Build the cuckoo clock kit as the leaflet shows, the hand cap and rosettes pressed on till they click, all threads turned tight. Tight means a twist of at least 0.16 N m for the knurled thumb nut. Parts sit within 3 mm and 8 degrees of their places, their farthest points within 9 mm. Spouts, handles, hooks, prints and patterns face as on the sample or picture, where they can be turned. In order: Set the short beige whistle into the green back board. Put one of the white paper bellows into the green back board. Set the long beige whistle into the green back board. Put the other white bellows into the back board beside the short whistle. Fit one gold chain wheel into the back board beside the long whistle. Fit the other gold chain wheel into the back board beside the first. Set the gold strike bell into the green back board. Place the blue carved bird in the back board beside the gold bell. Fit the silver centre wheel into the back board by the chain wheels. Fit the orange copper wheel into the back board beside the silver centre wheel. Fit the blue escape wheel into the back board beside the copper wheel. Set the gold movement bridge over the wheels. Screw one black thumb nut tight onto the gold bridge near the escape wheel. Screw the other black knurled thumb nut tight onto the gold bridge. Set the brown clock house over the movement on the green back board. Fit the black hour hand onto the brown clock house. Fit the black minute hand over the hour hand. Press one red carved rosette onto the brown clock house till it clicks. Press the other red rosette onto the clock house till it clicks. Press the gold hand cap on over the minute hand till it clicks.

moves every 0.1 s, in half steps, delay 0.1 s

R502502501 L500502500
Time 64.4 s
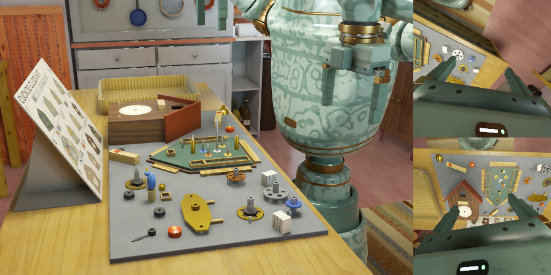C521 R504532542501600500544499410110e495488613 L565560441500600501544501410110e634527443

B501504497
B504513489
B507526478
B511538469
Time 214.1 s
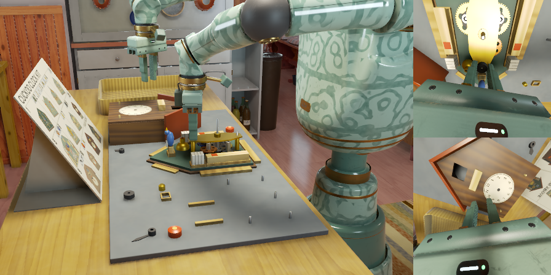C521 R458574569500600499430500429021e506509621 L492598511500600500479500402023e527519452

L500502500500614500500
L500502500500606500500
L500502503500566500500
L500502503500524500500
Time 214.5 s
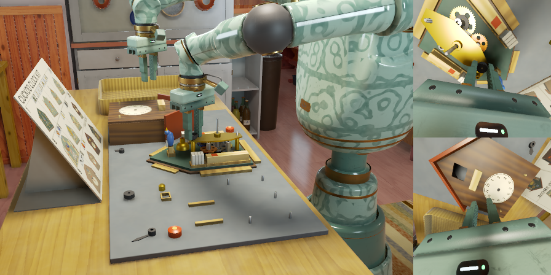C521 R458574569500600499430500429021e506509621 L492598511500600501421501439023e528523451

hold
L502502501500500500500
L502502501500508500500
L502502501500546500500
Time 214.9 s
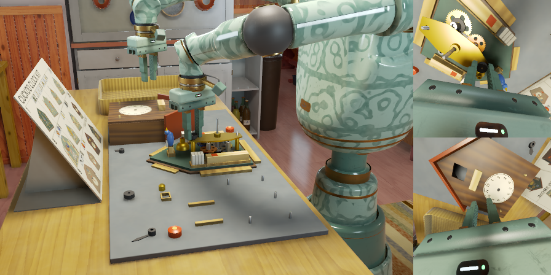C521 R458574569500600499430500429021e506509621 L492598511500600500418501443023e528524451

L502502501500586500500
L502502501500608500500
L502502501500614500500
L502502501500614500500
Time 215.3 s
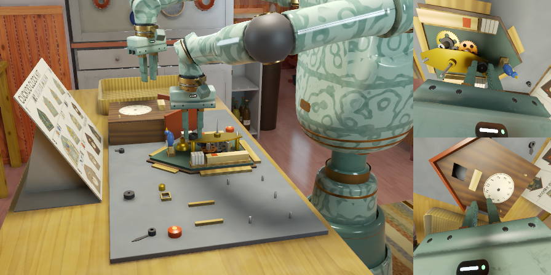C521 R458574569500600499430500429021e506509621 L492598511500600501401500511022e529528450

L503502500499606502500
L501502498499568502505
hold
hold
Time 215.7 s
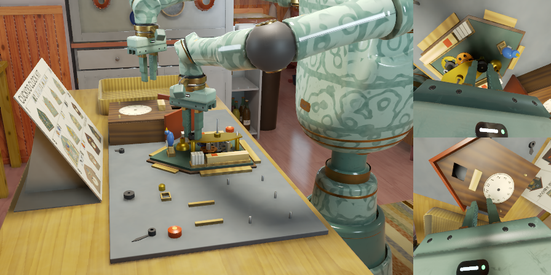C521 R458574569500600499430500429021e506509621 L492598511500600500418500557021e529531450

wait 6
L504502498500502500500
hold
hold
hold
L501502498500548500500
L501502498500588500500
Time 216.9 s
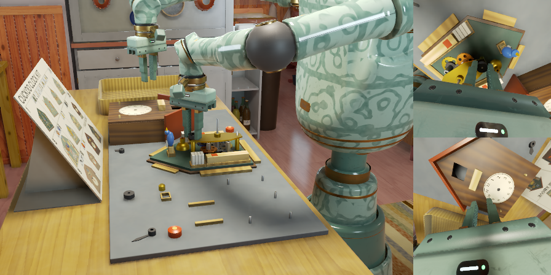C521 R458574569500600499430500429021e506509621 L492598511500600500420500560021e529531450

L503502500500570500500
L504502498498528499505
L504502498
L504502498500502500500
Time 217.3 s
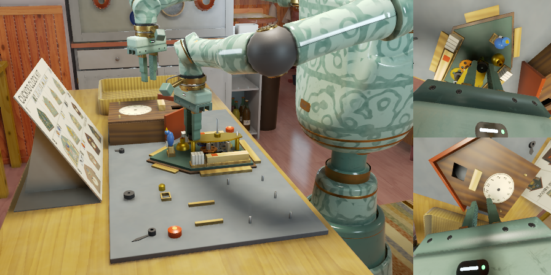C521 R458574569500600499430500429021e506509621 L492598511500600500448500586023e530533450

hold
hold
L504502498498546499500
L504502498498594499500
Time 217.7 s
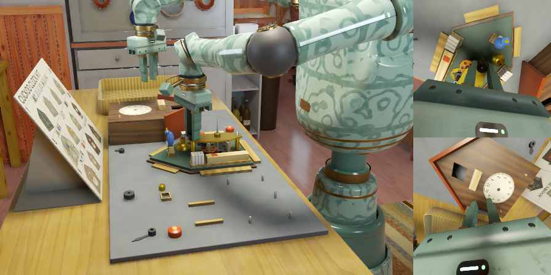C521 R458574569500600499430500429021e506509621 L492598511500600500459500591023e530533450

L504502498500614500500
L503504497500614500505
L501504498500616500505
L501504498498608499500
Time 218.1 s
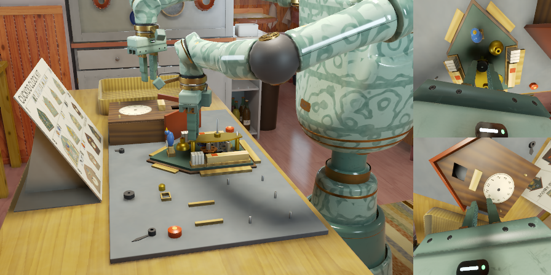C521 R458574569500600499430500429021e506509621 L492598511500600501540499592023e531537450

L501504498500570500500
L500502500500526500500
hold
hold
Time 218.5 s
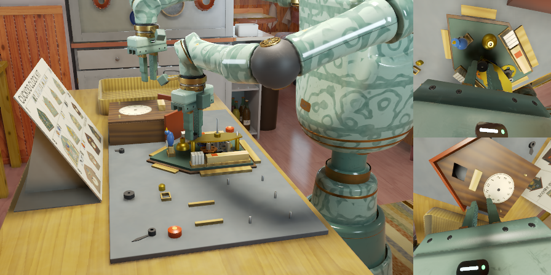C521 R458574569500600499430500429021e506509621 L492598511501600500566499575022e532538450

hold
L500502500500502500505
hold
hold
L500502500500500500511
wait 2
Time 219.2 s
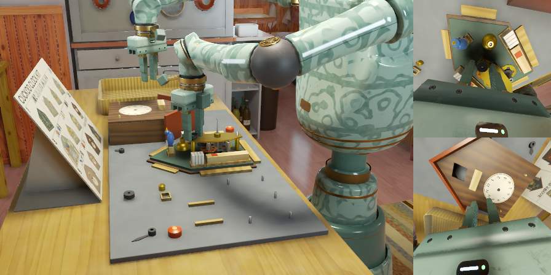C521 R458574569500600499430500429021e506509621 L492598511501600500565499576033e531538450

hold
L503490500
L503468500
L500440500
L500416500
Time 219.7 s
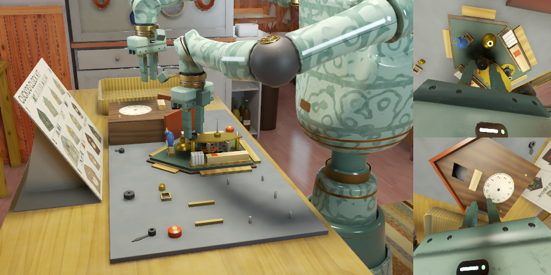C521 R458574569500600499430500429021e506509621 L493594511501600500566499575033e530534449

L502416501
L502432501500500500500
L500458500
hold
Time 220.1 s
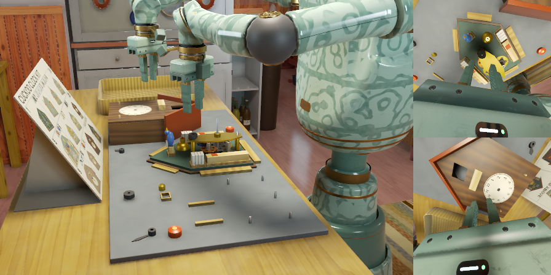C521 R458574569500600499430500429021e506509621 L492577511500600500566500575033e529524448

hold
hold
hold
L502500501
R500500500e500502503 Le497494497
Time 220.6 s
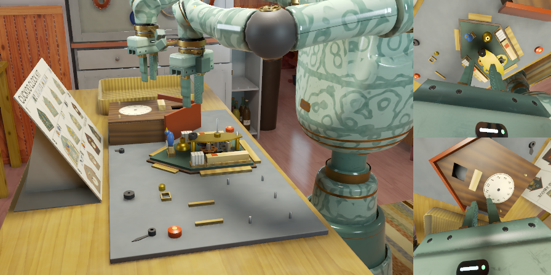C521 R458574569500600499430500429021e506509621 L492576511501600500566499575033e529524448

Re499506504 Le495496496
R502500501e499510504 L501500498e494502495
Re498512506 Le492504494
Re498514506 Le490508494
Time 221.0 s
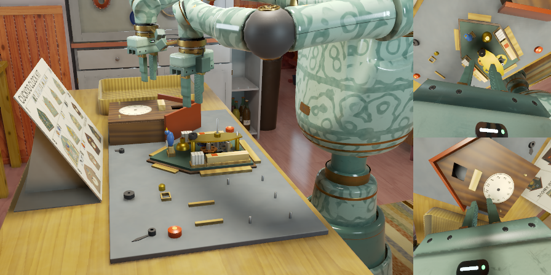C521 R458573569500600499430500429021e506510622 L492576511500600500566500575033e528524448

Re496516505 L502500501e488508495
Re496518505 Le488508495
Re496518505 Le488508495
Re496518505 Le491508495
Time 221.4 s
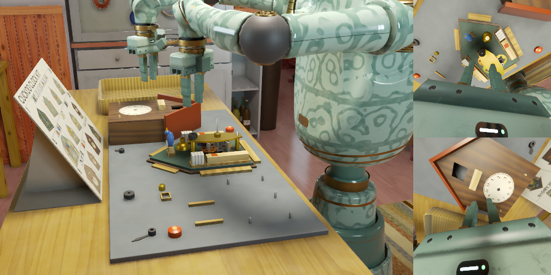C521 R458573569500600499430500429021e505515623 L492576511500600500566499575033e525527446

Re495518503 Le491508495
R500502500e496516502 L500502500e490506497
Re496514502 Le493506496
Re496512502 Le494504498
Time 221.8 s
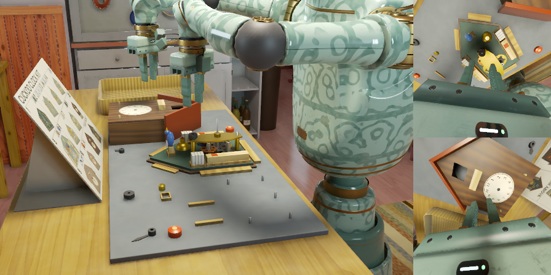C521 R458573569500600499430500429021e504518624 L492576511500600500566500576033e523529446

L502502501
R503504500
R500502500
hold
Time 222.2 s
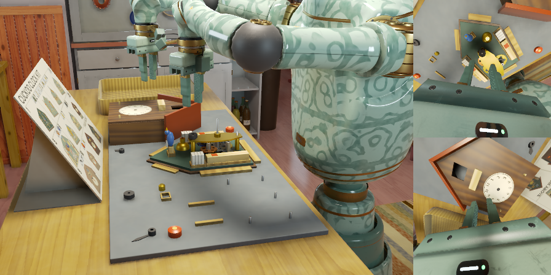C521 R458573569500600499430500428021e504520624 L492576511500600500566500575033e522530446

hold
hold
hold
L495506485502490501500
L482512469502478501500
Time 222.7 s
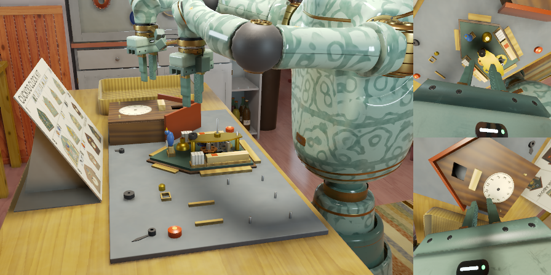C521 R458573569500600499430500428021e504520624 L492576511501600500565500576033e523530445

L474514457500468500500
L469516450500462500503
L467516449500462500500
L469516447500462500500
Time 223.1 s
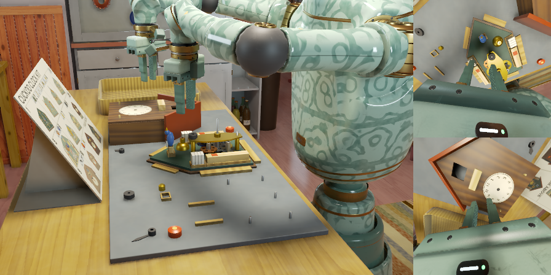C521 R458574569500600499430500428021e504520624 L486579501500600501545499589036e525531439

L469516447499460502500
L469516450499460502500
L467516449500462500500
L469516447500462500503
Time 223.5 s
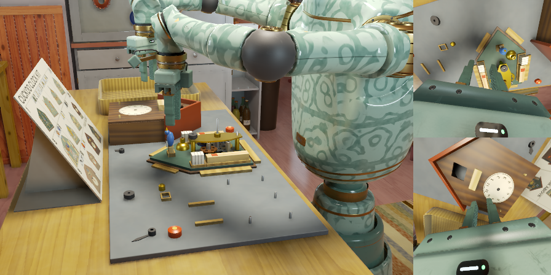C521 R458573569500600499430500429021e504520624 L480582492500600500520500598036e526532436

L469516447500460500500
L467516449500460500500
L469516450499462502500
L470516449499462502500
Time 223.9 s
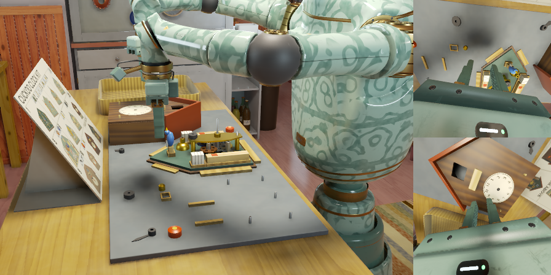C521 R458573569500600499430500429021e504520624 L473585481501600501491499600039e528533433

L469516447500460500500
L467516449500462500503
L469516450500462500500
L470520451499462502500
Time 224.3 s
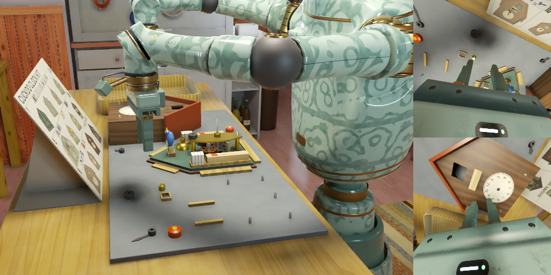C521 R458574569500600499430500429021e504520624 L465588468501600501460500592042e528534433

L472536453499464502500
L475552458500470500500
L484554476500480500500
L494548492
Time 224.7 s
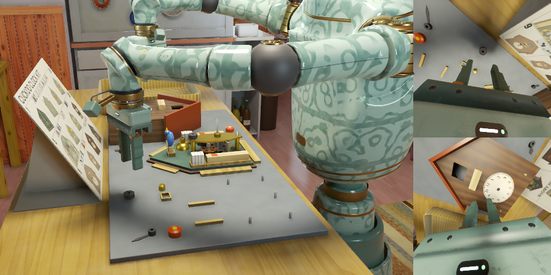C521 R458574569500600499430500429021e504520624 L459597459501600501439500579042e527539435

L500534500
L501522498
L500512500
hold
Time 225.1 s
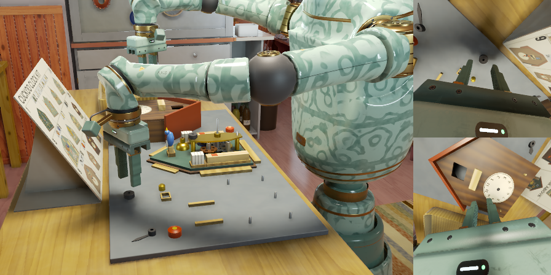C521 R458573569500600499430500429021e504520624 L458603458501600500437500578042e527542435

hold
hold
L503502500
hold
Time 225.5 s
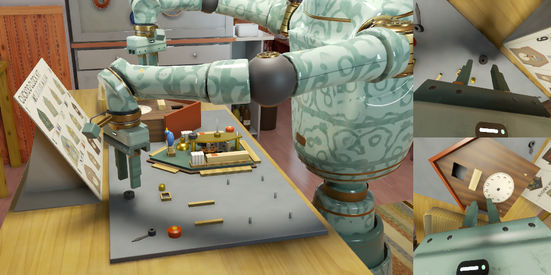C521 R458574569500600499430500429021e504520624 L458603458500600500438500578042e527542435

hold
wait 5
L497516503
L495530503
L496536505
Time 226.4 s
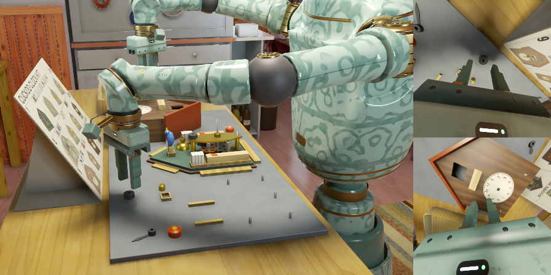C521 R458573569500600499430500429021e504520624 L458605459501600500438500578042e526544437

L499532502
L500526500
L500518500e497500500
hold
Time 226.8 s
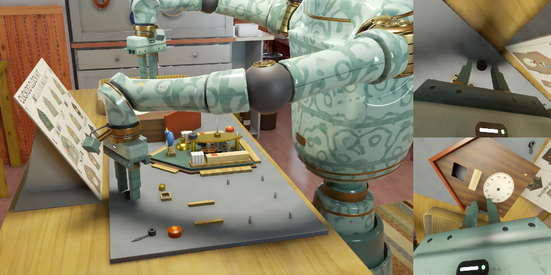C521 R458574569500600499430500429021e504520624 L457611459500600501438500578042e526547438

L502504501
hold
hold
L501502498500500500460
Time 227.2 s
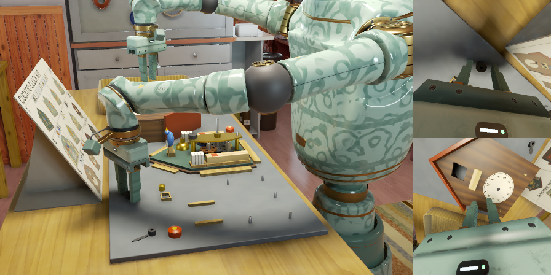C521 R458573569500600499430500429021e504520624 L458612459500600500438500578042e526546438

L501502498500500500460
L500502500500500500464
hold
hold
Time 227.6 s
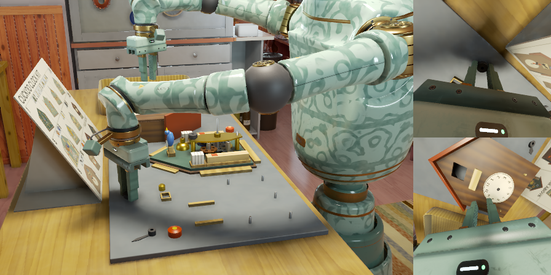C521 R458574569500600499430500429021e504520624 L458612459500600500438500578022e526546438

hold
L503476500
L503450503500498500500
L517432514500488500500
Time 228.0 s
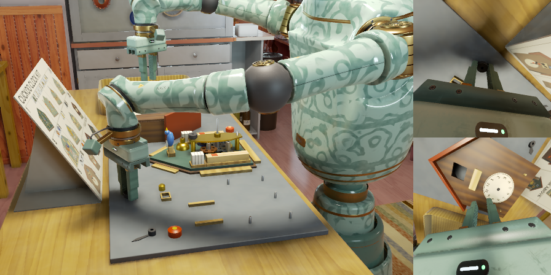C521 R458574569500600499430500428021e504520624 L458609459500600500437500578022e526544436

L534426531500478500500
L549444544500470500500
L557470554500466500500
L561484557500462497500e511464483
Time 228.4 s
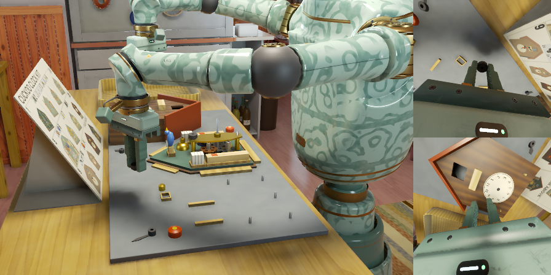C521 R458573569500600499430500429021e504520624 L465596466499600500425500566022e529536430

L563486556500460497500e509462489
L563488556501462498500e509462492
L563488556501462498500e505468497
L564488557501460498500e503464503
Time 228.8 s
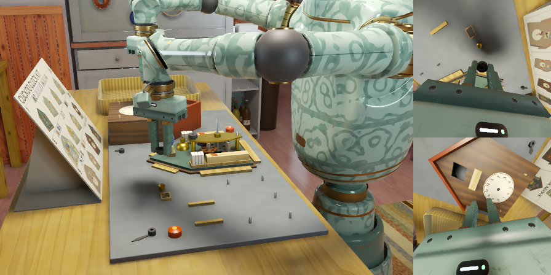C521 R458573569500600499430500429021e504520624 L478592478500600500410500543022e531528429

L563488559501460498500e501462508
L561486557500462500500
L564486557500462500500
L564486557501462498500
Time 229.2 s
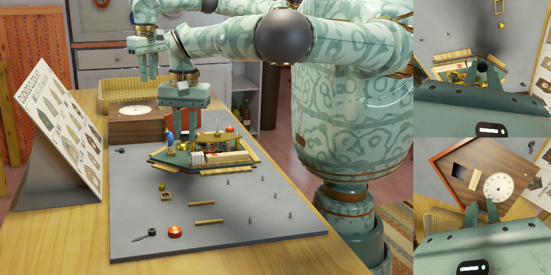C521 R458574569500600499430500429021e504520624 L491589490500600499401500515022e531520431

L561486557501460498500
L563486559501460498500
L563486559501462498500
L563486556501462498500
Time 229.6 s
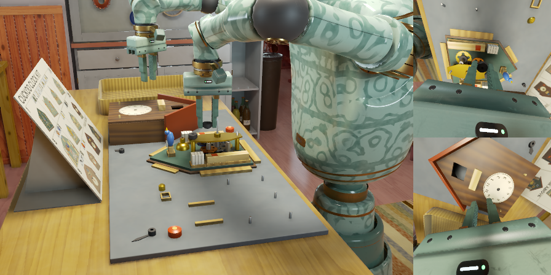C521 R458574569500600499430500429021e504520624 L505586502500600500401500486022e530512438

L563490556501462498500
L560500556500462500500
L555514552500466500500
L538532535501476498500
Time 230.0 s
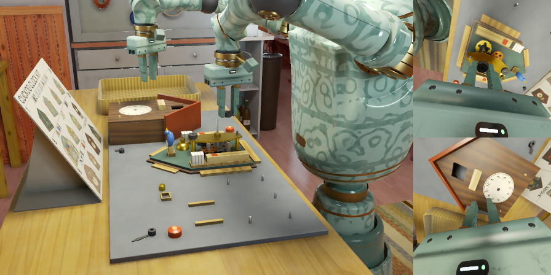C521 R458574569500600499430500428021e504520624 L517585513500600499409500459022e528504448

L520546517501488498500
R501502498 L506540505
L502526501
hold
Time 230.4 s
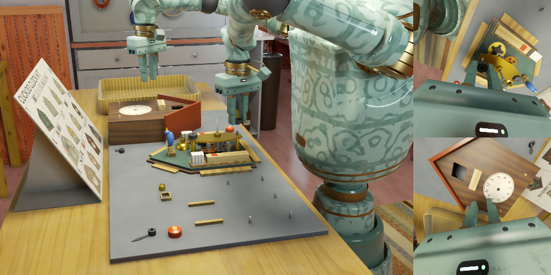C521 R458574569500600499430500428021e504520624 L521592517501600500412501452022e526507452

hold
L501502498
hold
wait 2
L501508498500498500500
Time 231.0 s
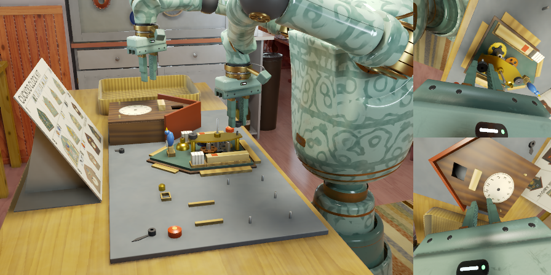C521 R458574569500600499430500429021e504520624 L521593517501600500412501452022e526508452

L500514497
L500516497502498501500
L501516498
L503516500
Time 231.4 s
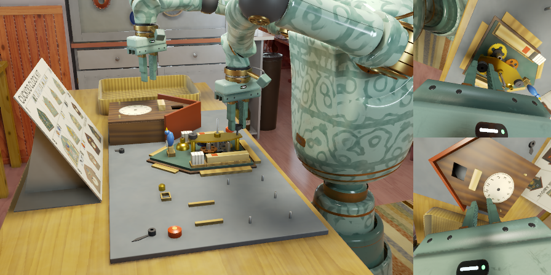C521 R458574569500600499430500429021e504520624 L521596516501600500413501451022e525509451

L502516501
L500516500
L500516500
hold
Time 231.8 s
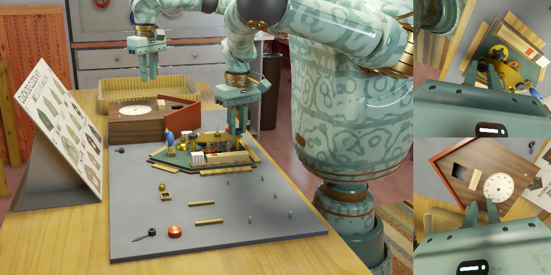C521 R458574569500600499430500429021e504520624 L521598517501600500413501451022e524511452

hold
hold
L501510498500500500505
L501510498500508500500
L501510498500542500500
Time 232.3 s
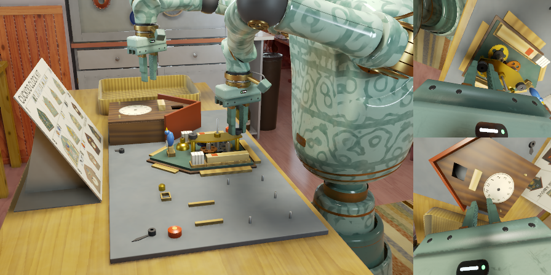C521 R458574569500600499430500429021e504520624 L521598517501600500413501451022e524511452

L501510498500580500500
L501510498499600502500
L500510500499606502500
L498510499499606502500
